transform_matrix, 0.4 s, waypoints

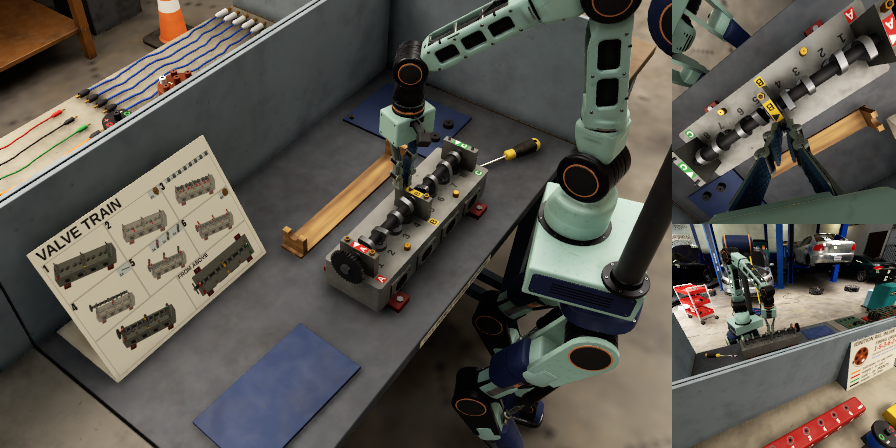R 395 47 168, -1 1 -100, 59 80 0, 9. Base. Camera 159 1109 1140, 24 -65 -72, -94 -34 0
matrix: -0.805 0.594 -0.011 0.395 0.594 0.805 0.006 0.047 0.013 -0.002 -1.000 0.168; gripper: 0.009
base: 0.000 0.000 0.000

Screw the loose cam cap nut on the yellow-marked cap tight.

matrix: -0.039 0.999 -0.009 0.395 0.999 0.039 0.004 0.048 0.004 -0.009 -1.000 0.168; gripper: 0.000
